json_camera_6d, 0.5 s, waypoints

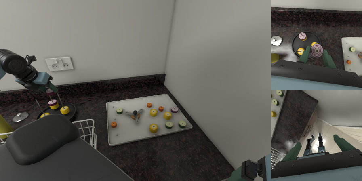R 239 201 208, 9 74 66, 82 32 -47, 110. L -423 -4 597, 2 45 89, 100 1 -3, 42. Base. Head 35 34. Camera 554, 0 -83 -56
{"right": {"position": [0.239, 0.201, 0.208], "rotation": [0.565, -0.589, 0.578, 0.820, 0.320, -0.475], "gripper": 0.110}, "left": {"position": [-0.423, -0.004, 0.597], "rotation": [0.022, -0.893, 0.449, 1.000, 0.011, -0.026], "gripper": 0.042}, "base": [0.000, 0.000, 0.000], "head": [0.609, 0.595]}

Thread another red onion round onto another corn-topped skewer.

{"right": {"position": [0.240, 0.201, 0.209], "rotation": [0.565, -0.589, 0.578, 0.820, 0.320, -0.475], "gripper": 0.110}, "left": {"position": [-0.425, 0.004, 0.602], "rotation": [0.022, -0.893, 0.449, 1.000, 0.012, -0.025], "gripper": 0.033}, "base": [0.000, 0.000, 0.000], "head": [0.608, 0.595]}
